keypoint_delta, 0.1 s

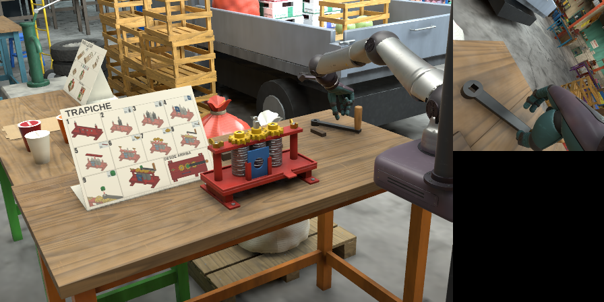R 401 642 1916, 16 98 -14, 64 0 77, 42, tips 15 19 125, 24 75 125, 6 76 125, -10 40 66, -22 39 60. Base. Camera 707, -2 37 93, 100 5 0

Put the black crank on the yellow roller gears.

R500500500503500504497500497t500502499i500497499m500497499l501501500 B500500500
